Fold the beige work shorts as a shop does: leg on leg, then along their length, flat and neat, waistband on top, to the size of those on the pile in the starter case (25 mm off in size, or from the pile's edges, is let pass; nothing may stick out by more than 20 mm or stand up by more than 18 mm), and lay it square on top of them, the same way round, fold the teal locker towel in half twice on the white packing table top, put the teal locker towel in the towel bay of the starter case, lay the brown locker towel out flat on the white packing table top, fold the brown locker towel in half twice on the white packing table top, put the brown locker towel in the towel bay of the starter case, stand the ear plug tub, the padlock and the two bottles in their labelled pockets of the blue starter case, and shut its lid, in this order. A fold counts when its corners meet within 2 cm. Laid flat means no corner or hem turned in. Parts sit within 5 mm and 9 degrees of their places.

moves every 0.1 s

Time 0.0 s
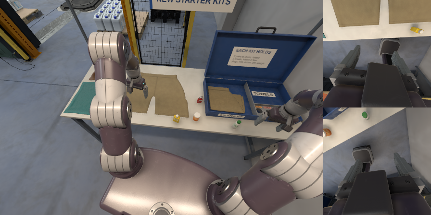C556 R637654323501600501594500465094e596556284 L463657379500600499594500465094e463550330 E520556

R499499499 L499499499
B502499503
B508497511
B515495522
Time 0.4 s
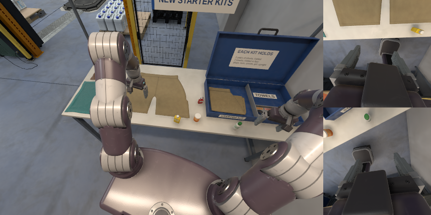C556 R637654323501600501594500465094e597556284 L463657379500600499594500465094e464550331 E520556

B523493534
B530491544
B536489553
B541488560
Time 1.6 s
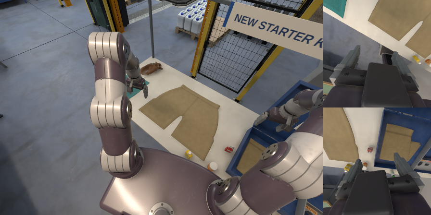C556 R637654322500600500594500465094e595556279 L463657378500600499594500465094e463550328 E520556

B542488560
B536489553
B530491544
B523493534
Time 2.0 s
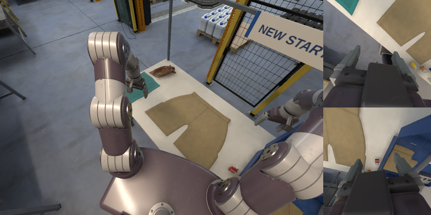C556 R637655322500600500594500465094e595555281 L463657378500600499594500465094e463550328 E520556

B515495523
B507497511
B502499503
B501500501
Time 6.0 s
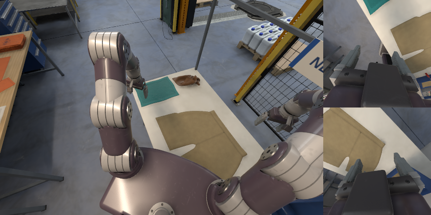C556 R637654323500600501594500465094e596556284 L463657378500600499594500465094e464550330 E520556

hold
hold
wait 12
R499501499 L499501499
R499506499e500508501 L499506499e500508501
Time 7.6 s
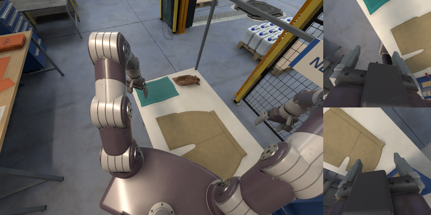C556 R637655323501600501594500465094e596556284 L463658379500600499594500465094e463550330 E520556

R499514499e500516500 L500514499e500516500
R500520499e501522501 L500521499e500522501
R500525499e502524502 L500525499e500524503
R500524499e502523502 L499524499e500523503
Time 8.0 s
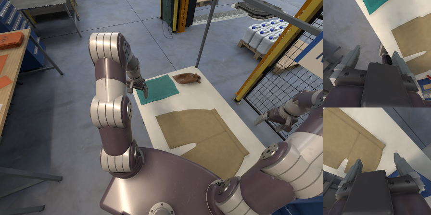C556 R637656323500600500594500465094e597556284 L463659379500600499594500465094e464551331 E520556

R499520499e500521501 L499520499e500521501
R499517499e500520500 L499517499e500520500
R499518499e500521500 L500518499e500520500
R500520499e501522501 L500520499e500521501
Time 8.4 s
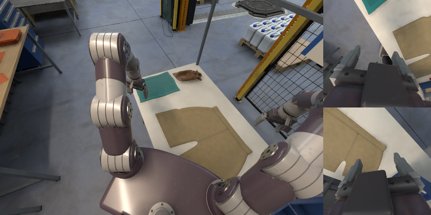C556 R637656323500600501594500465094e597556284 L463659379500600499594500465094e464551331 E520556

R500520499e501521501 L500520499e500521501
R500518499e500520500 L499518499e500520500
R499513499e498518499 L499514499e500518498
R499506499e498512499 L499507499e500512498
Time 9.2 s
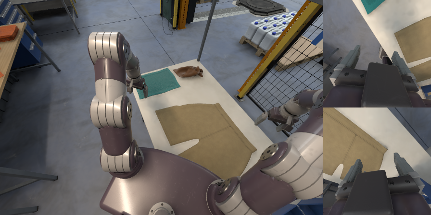C556 R637654323501600501594500465094e596556284 L463657379500600499594500465094e463550330 E520556

hold
E488502
E462507
E429513
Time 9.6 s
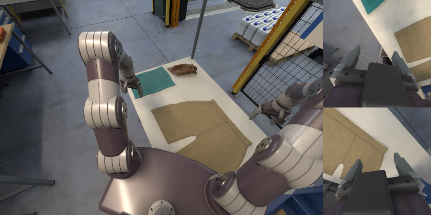C557 R629654335500600501596500473094e591555293 L450657375500600499596500473094e455550327 E515557

E400519
E385522
E388521
E410517
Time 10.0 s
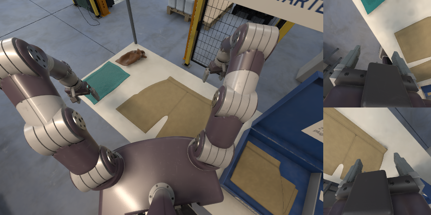C562 R568652385500600501598500520094e554554330 L391656339501600499598500520094e417548298 E488562

E444510
hold
hold
hold
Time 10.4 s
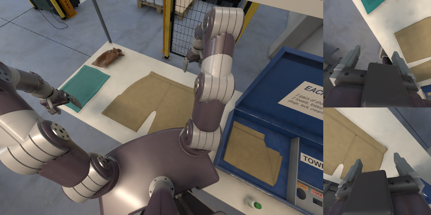C564 R546652393500600501594500533094e540553337 L377655324501600499594500534094e409548287 E480564

hold
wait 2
R491500503501503500500 L504500502500503500500
R482502507502506500494 L509500505500506500494
R475504509503507499500 L511501507500507500500
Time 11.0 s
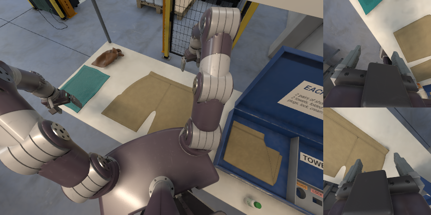C564 R542652395500600502596499529088e538554338 L379655325501600499595500530088e410548288 E480564

R472504511504509499496 L513502508500508500496
R470505512504510500500 L514504508500510500500
R467508513504510500495 L515506508501511500495
R466511514505511500500 L516508509501512500500
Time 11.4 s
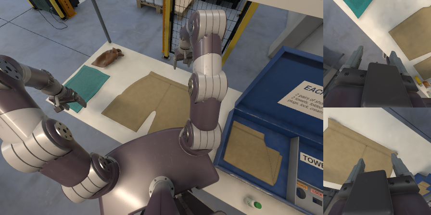C564 R529656401502600507599497515079e530557341 L385657329500600499599500516079e412548290 E480564

R465513514506513499495 L516510510500512500495
R464515514506513499500 L516512510500513500500
R464517514506513500495 L516514510501513500495
R465519514506513500500 L516516509501513500500
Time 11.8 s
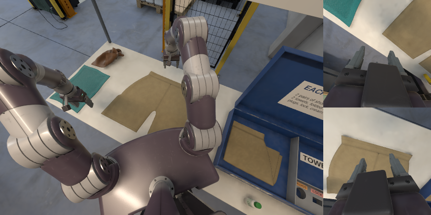C564 R513663407506599514600495494069e520564344 L392663333500600499600500496069e415551295 E480564

R466520514506514500494 L515517508501514500495
R468521513506514500500 L514518508500514500500
R469521512506513499495 L514519508500513500495
R471522511506512499500 L514520507501512500500
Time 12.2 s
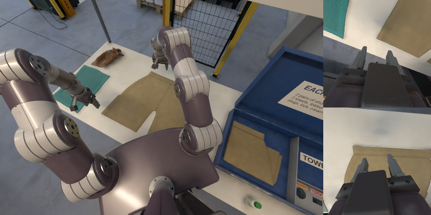C564 R499672414510597520596495473058e510576348 L398671337500600499597500475059e417557301 E480564

R474522510505511500494 L513520506501512500494
R477523509504509501500 L511522505501510500500
R479524509504507501495 L510525504500508500495
R481525508503505501500 L509526504500507500500
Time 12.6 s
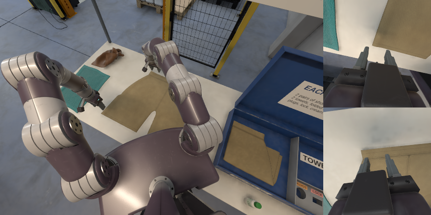C564 R488683418513596524591497459047e503590350 L403682340500600499592500461048e418564307 E480564

R485525506503505501497 L507525504501506500496
R488521505503504501500 L506523502501504500500
R491517503502503501500 L505519501501504500500
R495509501 L503510500
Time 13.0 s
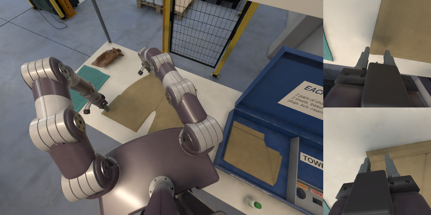C564 R482692420514596525588499453044e499604350 L406692341500600500589500453044e418572311 E480564

hold
R501499499 L501499499500500500500
hold
hold
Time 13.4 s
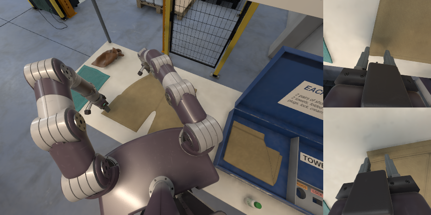C564 R481693421514596526588500453044e499605350 L406693341500600500588500453044e418573312 E480564

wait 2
L500498499
R501498498
L501498499
hold
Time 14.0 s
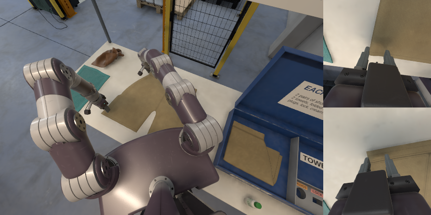C564 R481693421514596526588500453044e499604350 L406693341500600500588500453044e418573312 E480564

hold
hold
R500501500 L499501499
R500503501 L499504500
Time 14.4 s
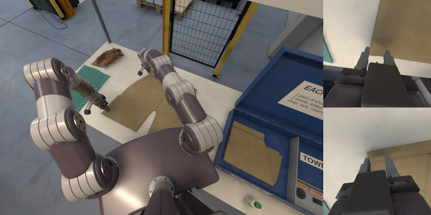C564 R481694421514596526588500453044e499605350 L406694341500600500588500453044e418573312 E480564

R499505501 L499506501
R499506501 L498507501
R499507501 L498508499
R500507501 L499508499
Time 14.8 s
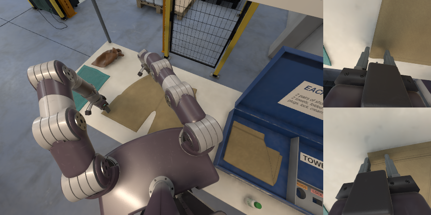C564 R481697422514596526588500453044e499611350 L405697342500600500588500453044e417576313 E480564

R500507500 L500507500
R501507499 L501507500
R501506498 L501506499
R501505498 L500505499
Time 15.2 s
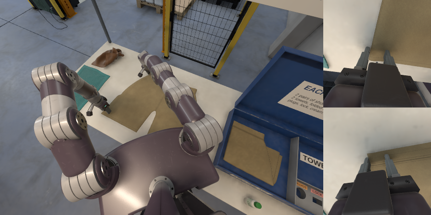C564 R480699423514596526588500453044e499615350 L405700342500600500588500453044e417579314 E480564

hold
hold
hold
L501501500
L501503500
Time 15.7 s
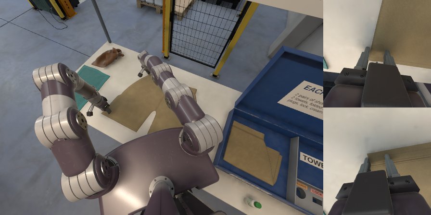C563 R480699423514596526588500453044e499616351 L405701342500600500588500453044e416580315 E480564

R501504498 L501503499
L501504499
hold
L501504499
hold
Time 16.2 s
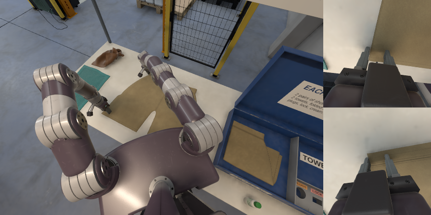C563 R480699423514596526588500453044e499616351 L405701343500600500588500453044e416581315 E480564

hold
R502504498500501500492 L502504499500500500493
R503504497500501500490 L503503498500500501490
R503503497500500501496 L503503498501500501500
R503503497500500500492 L502502498501500500492
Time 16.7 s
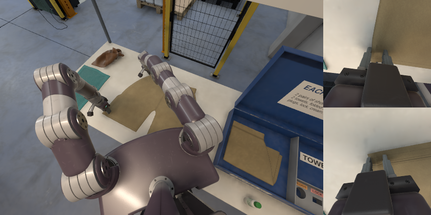C563 R481699423514595526588500453033e499614351 L406701342500600500588500453034e416580315 E480564

R503503497 L502502498
R503503498499500500496 L502503498500500501497
R504503497 L503503498
R504503497500500500494 L503502497500500500493
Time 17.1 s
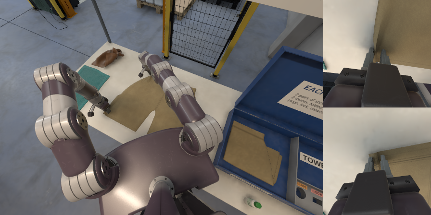C563 R482699422514596526588500453023e500613351 L406701342500600500588500453023e417580315 E480564

L503503497
R503503497500500500494 L502503498500500500496
R504503497 L503502497
R505503497500500500494 L503503497500500500493
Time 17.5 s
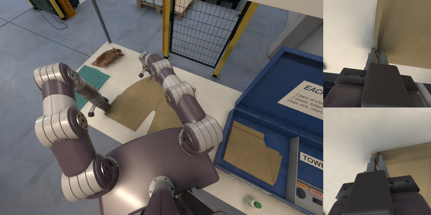C563 R482699422514596526588500453012e500611351 L407701341500600500588500453013e417580315 E480564

R505503497500500500494 L504503497500500500493
R505503497 L504503496
hold
hold
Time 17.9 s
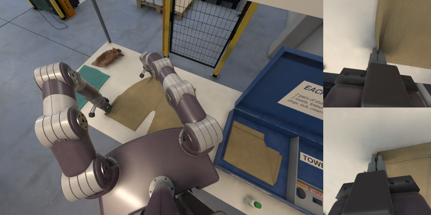C563 R483699421513595527588501453007e500609351 L408701341500600501588500453006e418579315 E480564

L501503497499500500490
hold
hold
hold
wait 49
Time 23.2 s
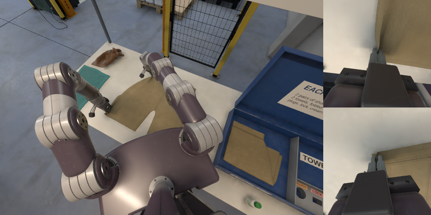C563 R483699421513596526588501453007e500609351 L408701341500600500588500453005e418579315 E480564

R502501498 L502496497
R503498498 L503489496
R503495498 L504483497
R503492497 L506479496
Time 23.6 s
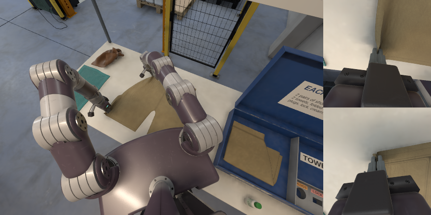C564 R484698420514596526588500453007e500607351 L409697340500600500588500453005e419575313 E480564

R503489498 L507476495
R503489497 L507475495
R503488498 L509473495
R503488498 L511472494
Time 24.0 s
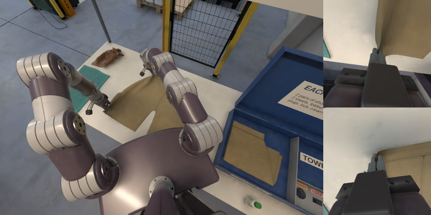C564 R485693420514596526588500453007e501602351 L413685338500600500588500453005e423565309 E480564

R504488497 L512472493
R505488497 L514472493
R506488497 L515472492
R507488497 L515473492
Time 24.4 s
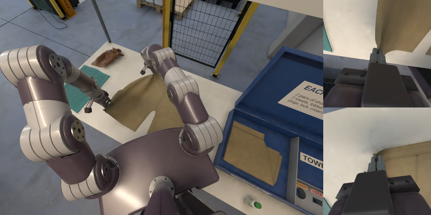C564 R487688419513596526588500453007e502596350 L419673335500600500588500453005e428555303 E480564

R506489497 L516475491
R506490497 L517477491
R506490497 L518479491
R506490497 L518481491
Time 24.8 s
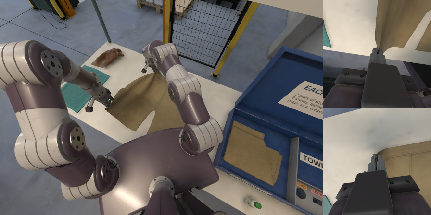C564 R489684418514596526588500453007e503591350 L426663331500600500588500453005e433547296 E480564

R506491497 L517483491
R505493497 L516484491
R505494497 L514487492
R504495497 L511490493
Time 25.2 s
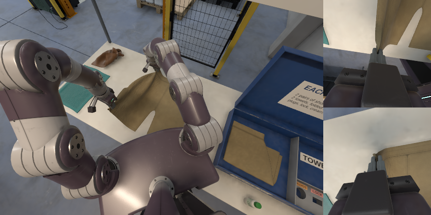C564 R491681417514596526588500453007e504587349 L433657328500600500588500453005e438542290 E480564

R502496498 L506494496
R501498499
hold
L500499499
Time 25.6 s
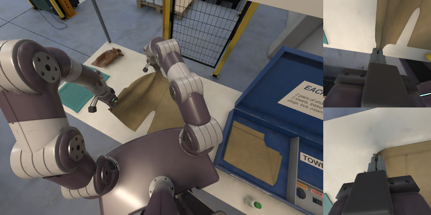C564 R492681417514596526588500453007e505586349 L434656328500600500588500453005e439541288 E480564

hold
hold
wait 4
B499499500
B493494500
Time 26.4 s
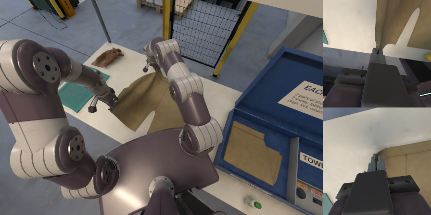C564 R492681417514596526588500453007e505586349 L434656328500600500588500453005e439541288 E480564

B484487500
B475479500
B467471500
B460465500
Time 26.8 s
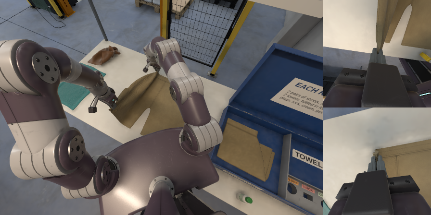C564 R492681417514596526588500453007e506585348 L435656327501600500588499453005e440540287 E480564

B455461500
B453460500
B453459500
B455461500
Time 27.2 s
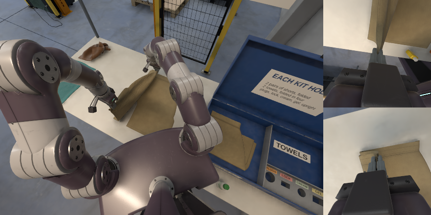C563 R491681417514596526588500453007e504586349 L434656328500600500588500453005e438540288 E480564

B459465500
B465470500
B472476500
B481484500
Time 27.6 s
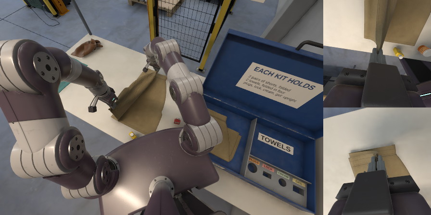C563 R491681418513596526588501453007e503586350 L433656328500600500588500453005e437541289 E480564

B492493500
hold
hold
hold
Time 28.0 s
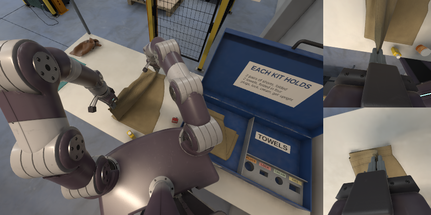C564 R491681417514596526588500453007e505586349 L434656328500600500588499453005e439541288 E480564

hold
hold
hold
hold
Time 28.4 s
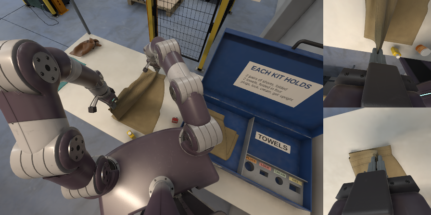C563 R491681417514596526588500453007e504586349 L434656328500600500588500453005e438540289 E480564

hold
hold
R501500499 L507501496
R502501499 L513503493
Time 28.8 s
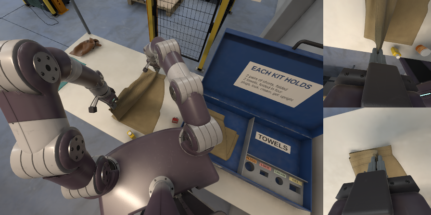C564 R492681417514596526588500453007e505586349 L435656327500600500588500453005e439541288 E480564

R503503499 L517506491
R503504499 L519507491
R502504499 L521509490
R502504499 L522511489
